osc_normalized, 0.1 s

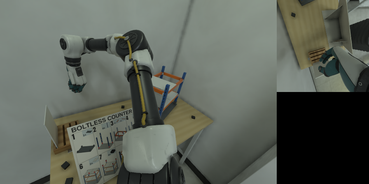R 497 -526 325, 64 0 -77, -76 12 -64, 14, tips 14 32 124, 23 61 125, 6 62 125, -10 40 66, -22 39 59. Base. Head -76 29. Camera 67 -94 642, 15 -84 -51, -97 -23 10

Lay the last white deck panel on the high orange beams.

[0.000, -0.006, -0.053, -0.003, 0.016, 0.000, 0.71, 0.000, 0.000, 0.000, 0.000, 0.000, 0.000, 0.000, 0.000, 0.000, 0.000, 0.000, 0.000, 0.000, 0.000, 0.000, 0.000, 0.000, 0.000, 0.000, 0.000]
